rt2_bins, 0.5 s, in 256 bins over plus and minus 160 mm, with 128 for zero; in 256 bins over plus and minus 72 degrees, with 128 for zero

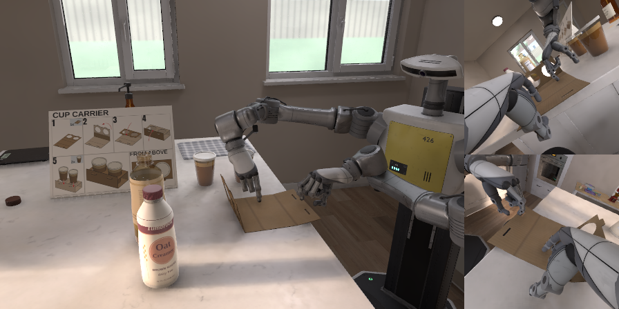R 632 -253 27, -29 -2 -96, 37 92 -13, 54, tips 11 3 134, 16 99 136, 7 47 81, -11 43 71. L 546 -95 23, 44 -18 -88, -82 33 -47, 21, tips 15 -25 122, 17 -77 124, 7 -47 80, -11 -44 71. Base. Camera 1289 545 540, -54 -76 -35, -81 58 -1

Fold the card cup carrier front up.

0 128 128 120 128 128 128 125 128 128 128 128 128 128 128 128 128 128 128 128 129 124 118 128 128 129 204 128 128 128 128 128 128 128 128 128 128 128 128 128 128 128
